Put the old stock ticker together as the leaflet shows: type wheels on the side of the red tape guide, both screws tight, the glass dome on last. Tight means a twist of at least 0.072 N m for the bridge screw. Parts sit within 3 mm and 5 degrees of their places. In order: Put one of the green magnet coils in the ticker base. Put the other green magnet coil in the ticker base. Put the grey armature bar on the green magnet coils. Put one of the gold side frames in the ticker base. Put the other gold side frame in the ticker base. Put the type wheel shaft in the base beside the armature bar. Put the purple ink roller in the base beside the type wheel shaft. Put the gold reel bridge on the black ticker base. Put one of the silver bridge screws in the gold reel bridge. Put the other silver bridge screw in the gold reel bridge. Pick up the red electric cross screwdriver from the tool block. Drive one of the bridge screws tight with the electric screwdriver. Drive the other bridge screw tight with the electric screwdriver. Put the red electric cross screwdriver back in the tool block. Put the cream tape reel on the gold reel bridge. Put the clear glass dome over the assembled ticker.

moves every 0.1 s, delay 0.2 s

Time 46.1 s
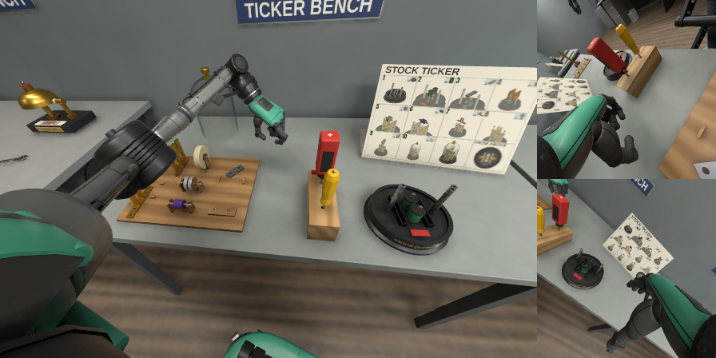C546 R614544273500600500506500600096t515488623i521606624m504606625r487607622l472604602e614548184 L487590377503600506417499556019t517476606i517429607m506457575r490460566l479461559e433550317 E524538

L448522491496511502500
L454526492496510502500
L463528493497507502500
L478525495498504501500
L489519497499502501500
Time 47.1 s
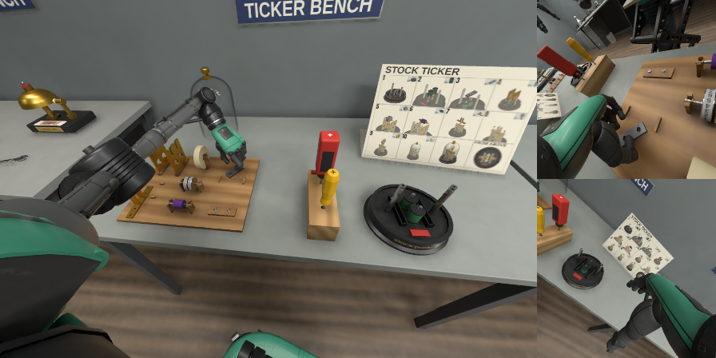C546 R614544273500600500506500600096t515488623i521606624m504606625r487607622l472604602e614548184 L460607372500600499429501571019t517476606i517429607m506457575r490460566l479461559e424555314 E524538

hold
L500505498
L499512496501500500500
L499518496
L499518498
L500516499
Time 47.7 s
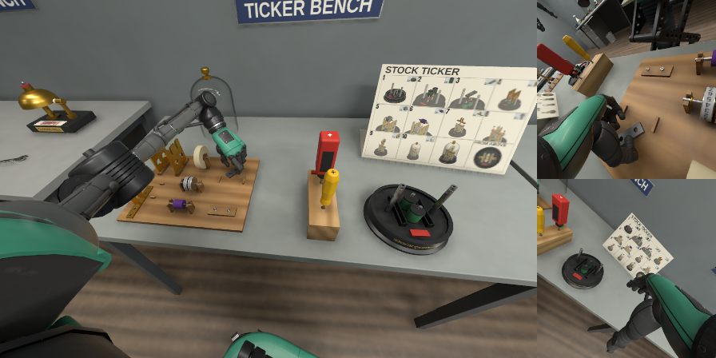C546 R614544273500600500506500600096t515488623i521606624m504606625r487607622l472604602e614548184 L460611371500600500429500571019t517476606i517429607m506457575r490460566l479461559e423557313 E524538

L500511499
L500506500
hold
L499503500500501501500
Lt501497500i500502501
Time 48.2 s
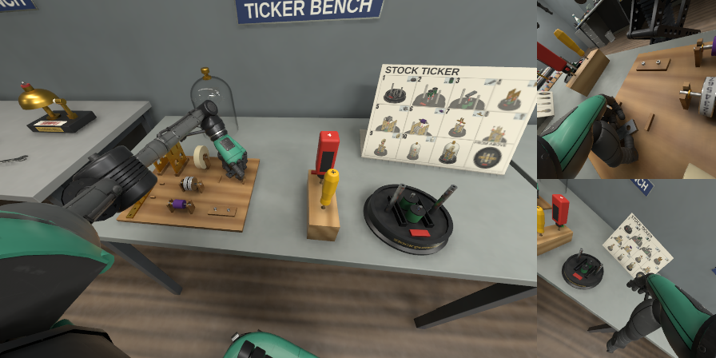C546 R614544273500600500506500600096t515488623i521606624m504606625r487607622l472604602e614548184 L460616371500600500429500571019t517476606i517429607m506457575r490460566l479461559e424558313 E524538

Lt500495500i500504501
hold
Lt500497500i500504501
Li500504501
Li500504501
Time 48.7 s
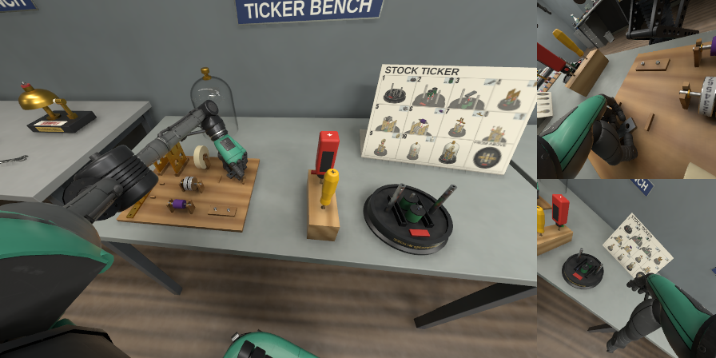C546 R614544273500600500506500600096t515488623i521606624m504606625r487607622l472604602e614548184 L460616371500600500430500571013t517472606i517433607m506457575r490460566l479461559e424558313 E524538

Lt500498500i500504501
Lt500497500i500504501
Lt500501500i500500501
Lt501497499i501503499m500500498r500500498l500500499
Lt501492497i501507497m500500497r500500497l500500497
Lt501490496i501509496m500500497r500500497
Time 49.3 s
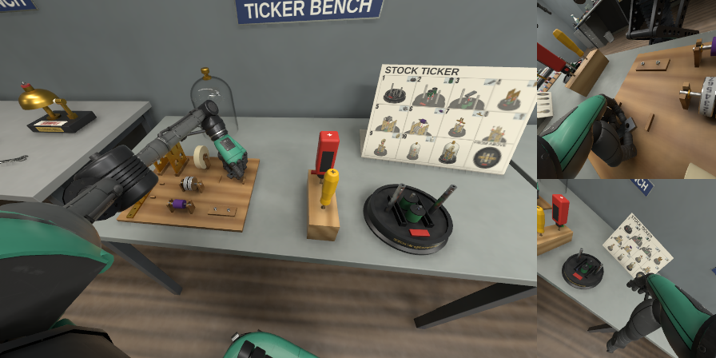C546 R614544273500600500506500600096t515488623i521606624m504606625r487607622l472604602e614548184 L460616371500600500430500571010t517471606i518437607m506457574r490460566l479461559e424558313 E524538

L500500500m500500497r500500497l501500497
Lt501490496i502510496m500500497r500500497
Lm500500497r500500497l500499498
Lm500500497r500500497l500500498
L500500500
